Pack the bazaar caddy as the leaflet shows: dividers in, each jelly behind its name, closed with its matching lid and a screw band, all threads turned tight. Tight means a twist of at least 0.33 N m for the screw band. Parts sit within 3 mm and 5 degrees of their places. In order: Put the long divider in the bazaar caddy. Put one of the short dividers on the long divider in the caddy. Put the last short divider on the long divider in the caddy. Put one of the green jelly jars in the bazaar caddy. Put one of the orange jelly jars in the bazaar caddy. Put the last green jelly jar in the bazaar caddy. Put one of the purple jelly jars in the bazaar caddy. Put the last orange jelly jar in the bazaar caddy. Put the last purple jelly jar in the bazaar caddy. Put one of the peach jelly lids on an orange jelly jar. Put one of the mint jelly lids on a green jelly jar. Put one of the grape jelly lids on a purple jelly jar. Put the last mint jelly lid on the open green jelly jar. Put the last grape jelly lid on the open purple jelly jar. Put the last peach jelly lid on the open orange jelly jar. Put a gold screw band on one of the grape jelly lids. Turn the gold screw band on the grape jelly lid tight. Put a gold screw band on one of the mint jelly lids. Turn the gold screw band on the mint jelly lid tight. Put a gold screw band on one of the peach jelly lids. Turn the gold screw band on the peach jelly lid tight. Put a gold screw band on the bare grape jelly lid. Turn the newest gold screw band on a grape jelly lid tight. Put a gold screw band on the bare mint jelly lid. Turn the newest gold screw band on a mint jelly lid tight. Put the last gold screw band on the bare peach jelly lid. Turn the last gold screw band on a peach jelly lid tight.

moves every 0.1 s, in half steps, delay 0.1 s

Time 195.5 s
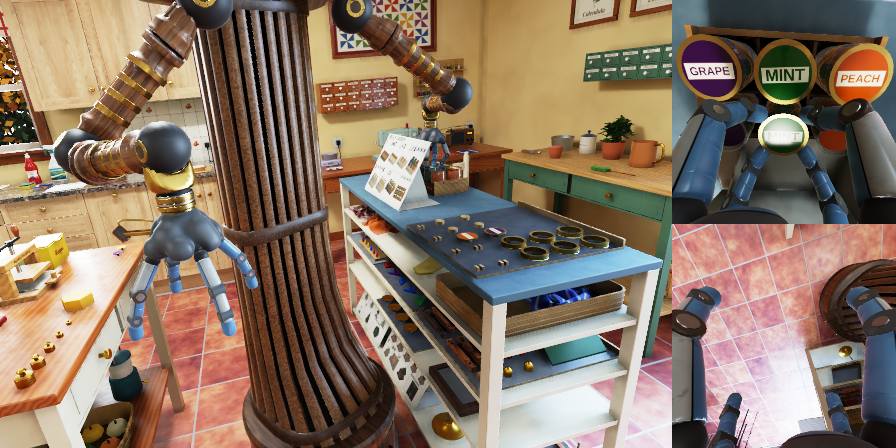C519 R428589407500600500574500568195t500390679i609500679m500609679r391500679e350525476 L603600712500600500588500452063t500540678i542500678m500458679r459500678e601517609

hold
L496498502500498500500t500499500
Li499500500m500501500r501500500
Lt500501500i501500500m500499500r499500500
L497498499t500501500i502500500m500498500r498500500
Lt500502500i502500500m500498500r498500500
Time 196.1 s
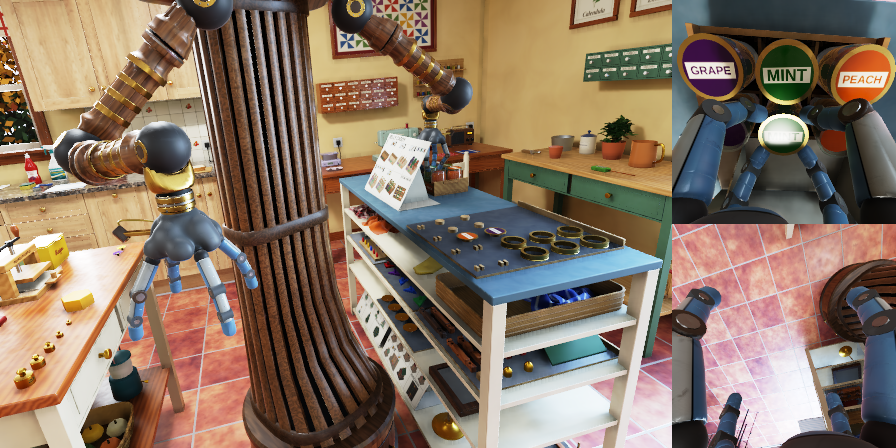C519 R428589407500600500574500568195t500390679i609500679m500609679r391500679e350525476 L603600713500600500588500453064t500541679i542500678m500457679r458500678e601517610

Lt500503500i503500500m500497500r497500500
Lt500506500i505500500m500495500r495500500
Lm500496500
Lt500504500
Lr498500500
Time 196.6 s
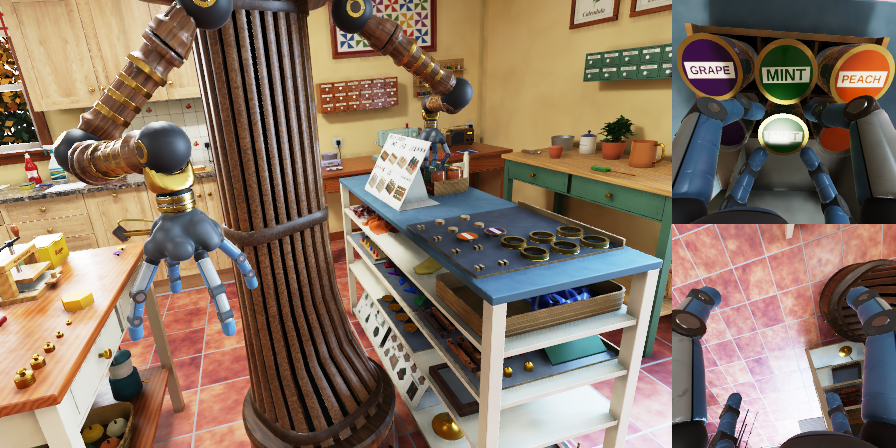C519 R428589407500600500574500568195t500390679i609500679m500609679r391500679e350525476 L603600712500600500588500453076t500548679i548500678m500452679r453500678e601517609

hold
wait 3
L497486499
L500472496
L506462477
L511460454500502500500e517488454
